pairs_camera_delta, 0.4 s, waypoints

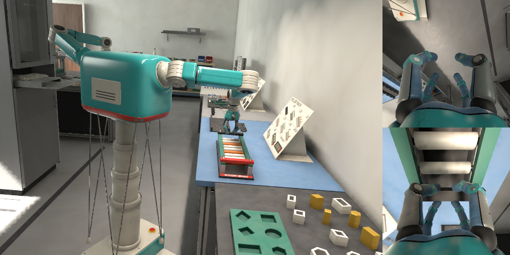R 220 27 1718, -7 96 28, -67 -25 70, 34, tips 0 -24 122, 24 0 122, 0 24 122, -24 0 122. L -557 -336 2003, -5 96 28, -98 1 -22, 49, tips 0 31 123, 31 0 123, 0 -31 123, -31 0 123. Base. Camera 559, 6 -96 -27

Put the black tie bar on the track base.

R: position x=+0 y=+1 z=+0 rotation rx=-0.2 ry=-0.4 rz=-0.5 grip=+8 thumb thumb_x=+0 thumb_y=-5 thumb_z=+1 index index_x=+5 index_y=+0 index_z=+1 middle middle_x=+0 middle_y=+5 middle_z=+1 ring ring_x=-5 ring_y=+0 ring_z=+1 | L: position x=+0 y=+0 z=+1 rotation rx=+0.1 ry=+0.2 rz=+0.1 grip=-1 thumb thumb_x=+0 thumb_y=+0 thumb_z=+0 index index_x=+0 index_y=+0 index_z=+0 middle middle_x=+0 middle_y=+1 middle_z=+0 ring ring_x=+0 ring_y=+0 ring_z=+1 | base forward=+0 left=+0 turn_left=+0.0
